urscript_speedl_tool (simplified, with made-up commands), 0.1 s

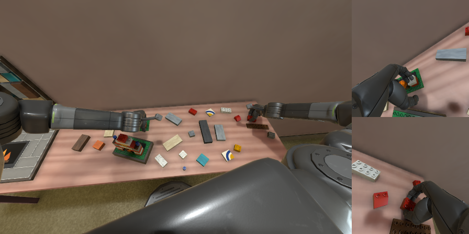R 472 642 461, 0 100 0, 32 0 95, 26, tips 15 25 124, 23 67 125, 6 67 125, -10 43 56, -22 42 51. L -171 573 360, -1 100 1, 20 1 -98, 42, tips 15 -18 124, 24 -75 125, 6 -76 125, -10 -40 64, -22 -40 58. Base. Head -20 54. Camera 663, 0 81 59, 100 0 0

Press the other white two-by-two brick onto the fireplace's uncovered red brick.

right: speedl(in_tool([0.000, 0.000, 0.000, 0.00, 0.00, 0.00]), a=5)
right: rq_move(225)
right: set_thumb([0.000, 0.000, 0.000])
right: set_index([0.000, 0.000, 0.000])
right: set_middle([0.000, 0.000, 0.000])
right: set_ring([0.000, 0.000, 0.000])
right: set_little([0.000, 0.000, 0.000])
left: speedl(in_tool([0.139, 0.112, 0.012, -0.04, -0.03, 0.74]), a=5)
left: rq_move(142)
left: set_thumb([0.000, 0.000, 0.000])
left: set_index([0.000, 0.000, 0.000])
left: set_middle([0.000, 0.000, 0.000])
left: set_ring([0.000, 0.000, 0.000])
left: set_little([0.000, 0.000, 0.000])
set_base([0.000, 0.000, 0.00])
set_head([0.00, 0.00])
